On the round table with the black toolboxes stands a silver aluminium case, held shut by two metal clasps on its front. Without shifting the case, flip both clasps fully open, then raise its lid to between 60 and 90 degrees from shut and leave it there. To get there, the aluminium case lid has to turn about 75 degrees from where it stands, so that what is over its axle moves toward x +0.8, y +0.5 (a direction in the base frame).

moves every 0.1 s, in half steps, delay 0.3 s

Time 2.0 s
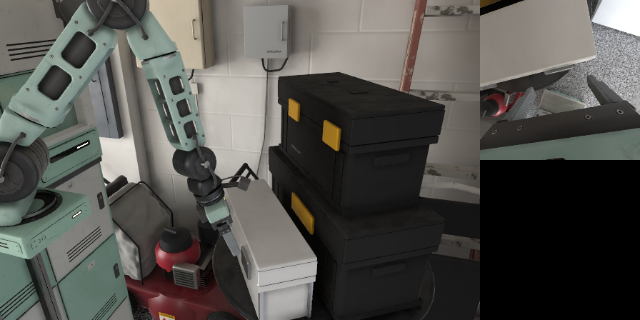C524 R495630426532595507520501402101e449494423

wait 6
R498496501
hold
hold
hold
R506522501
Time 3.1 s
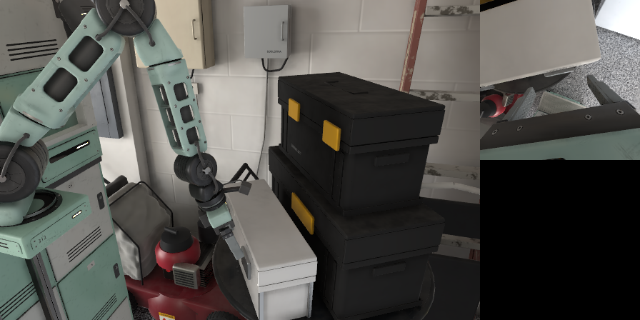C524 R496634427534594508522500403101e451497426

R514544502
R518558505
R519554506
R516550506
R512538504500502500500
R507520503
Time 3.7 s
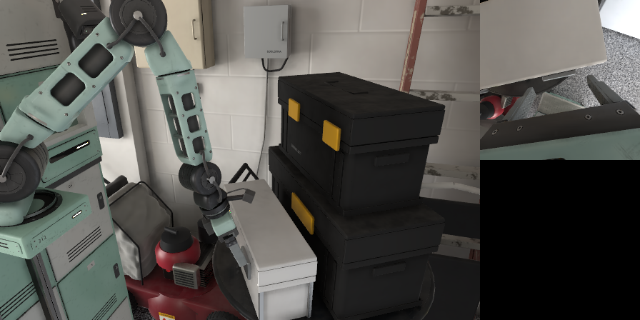C524 R499641427534594508522500403101e457503428

hold
hold
R497498500500500500460
R497498500500500500460
R498500501500500500460
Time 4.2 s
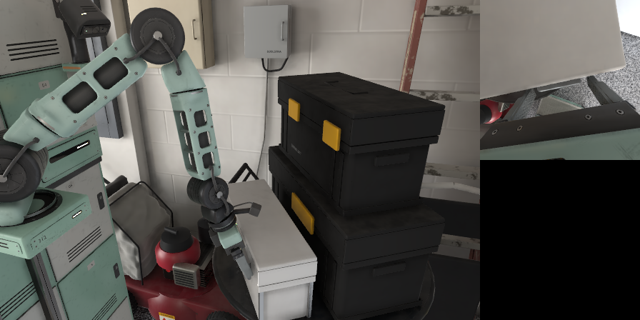C524 R502649428533594508521500402101e462511431

hold
R498498501500500500460
R500498500500500500490
R498498501500500500490
R498498501500500500490
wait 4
R496500501504500488500
R493502500506500474500
R490502500508500463500
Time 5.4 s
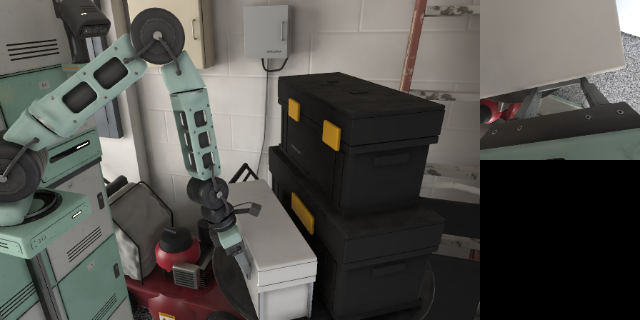C524 R502649428533594507522500402075e462511431

R490504500508500463500
R487506499508500465500e514560548
R483508497507500468500
R478514496504500475500
R474520494503500483500
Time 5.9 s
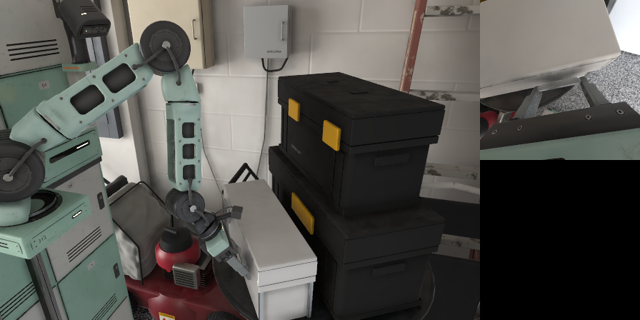C524 R500650428553584512522500402075e463518442

R469528495
R471534493
R481534497
R481540497
R489538498
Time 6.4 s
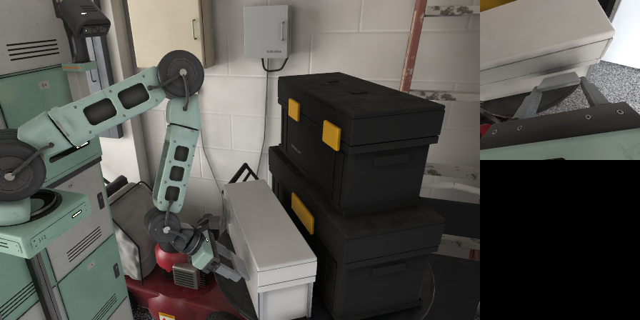C524 R496653427570570516522500402075e467533448

R494532499
R497520500
hold
hold
R500506500
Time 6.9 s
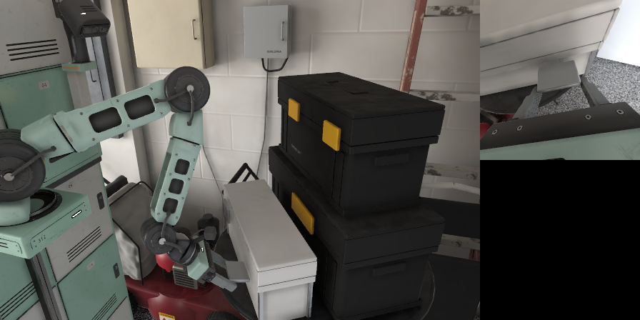C524 R493660426570570516522500402075e470542449

hold
R500506500500500503527
hold
hold
hold
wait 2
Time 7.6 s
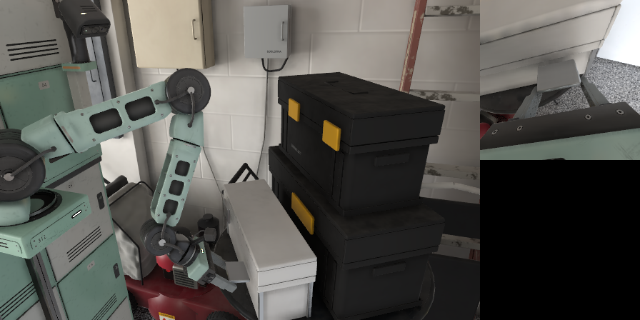C524 R493660426570570516522500402075e470543449

Re505494487
Re518484456
Re527480427
Re528482412
Re526486411
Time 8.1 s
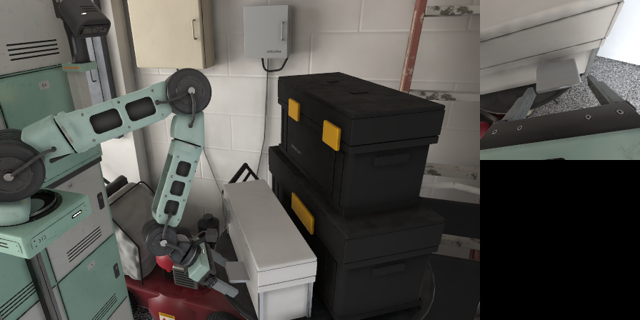C524 R493661426569571516522500402102e471543448

Re522492409
R498498501e519494409
Re516500408
Re512506406
Re509508408
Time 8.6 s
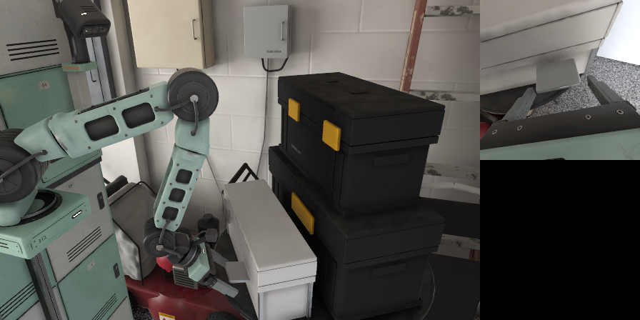C524 R493661426569571515522500402102e477539428

Re505512409
R496490501500500503500e498500421
R491466501499500506500e487464453
R486438508499500508500e473422490
R483418521498500511500e458392517
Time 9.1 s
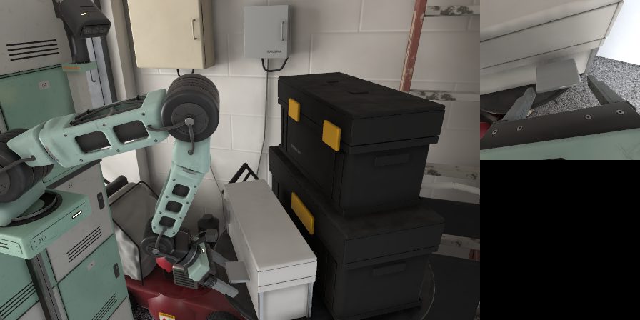C524 R493661426569571515522500402102e480540405

R480412538496500515500
R479420561497500517500
R480432583497500517500
R481448599495500518500
R483460605495500518500
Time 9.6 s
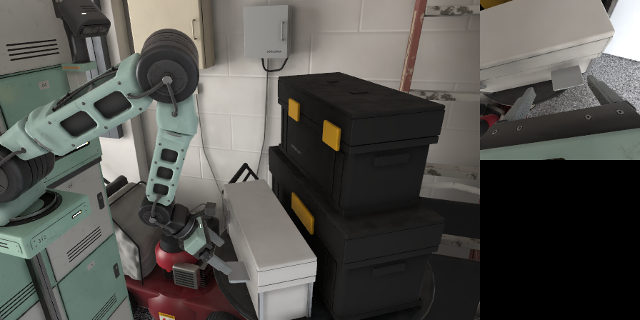C524 R489644431562578514522500402102e472521403

R488470611495500518500
R489478610496500515500
R489484613496500515500
R488490611497500517500
R490496607497500517500
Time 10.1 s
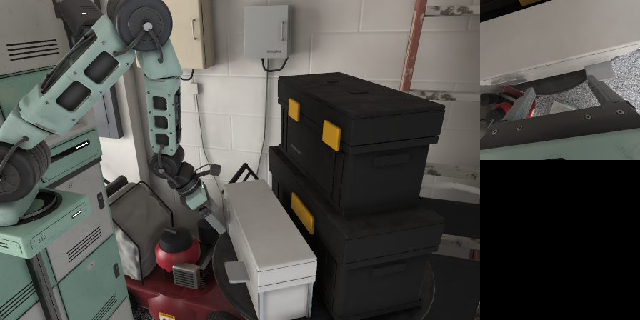C524 R485634453550586511521500402102e456502424

R492502596496500515500e457510581
R492510586498500514500e474518564
R494514568498500511500
R495512542
R497506519500500503500
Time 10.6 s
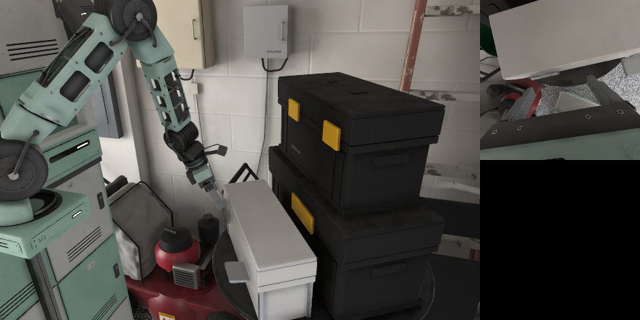C524 R483632483537592508522500402102e443500447

hold
hold
hold
R507520500
R514540502
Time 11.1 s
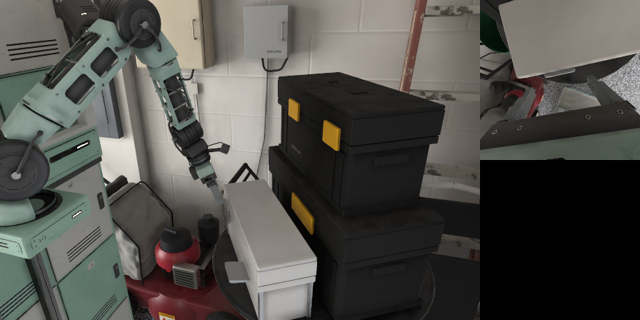C524 R482635491533594508522500402102e444503452

R519556503
R518552505
R517546503
R514536502
R508520501e505518514
R502506499499502498500e497506510
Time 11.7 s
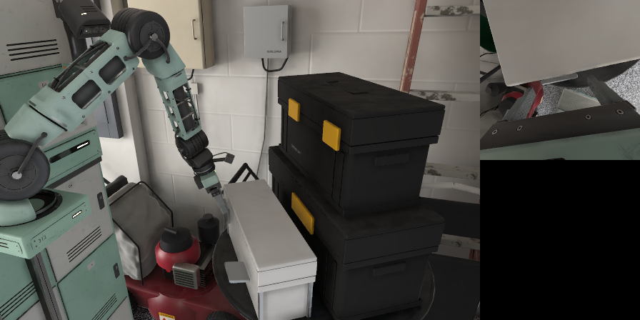C524 R485643491533594507522500402102e448511457

R498498501
R498498501500500500460
R498498501500500500460
R498498501500500500460
R498498501500500500460
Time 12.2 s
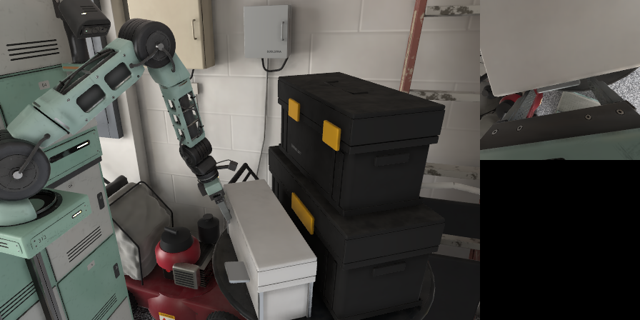C524 R488649491534594507521499402102e449516460

R499500498500500500460
R499500498500500500490
R499500498500500500490
R499500498500500500490
hold
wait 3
